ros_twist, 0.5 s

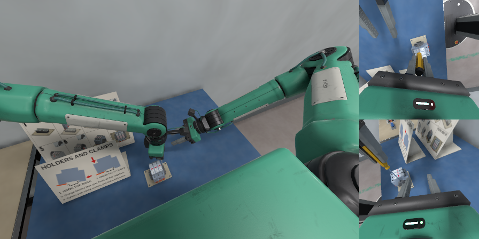R 465 -150 152, 22 83 -50, 97 -26 -1, 44. L 389 -64 198, 1 2 -100, -91 42 0, 17. Base. Camera 125 -33 723, 58 -26 -77, -40 -92 0

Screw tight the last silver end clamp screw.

right_twist: {linear: {x: 0.000, y: 0.000, z: 0.000}, angular: {x: 0.00, y: 0.00, z: 0.00}}
right_gripper: {position: 0.044}
left_twist: {linear: {x: 0.000, y: 0.002, z: 0.000}, angular: {x: 0.01, y: 0.01, z: -1.24}}
left_gripper: {position: 0.000}
cmd_vel: {linear: {x: 0.000, y: 0.000}, angular: {z: 0.000}}
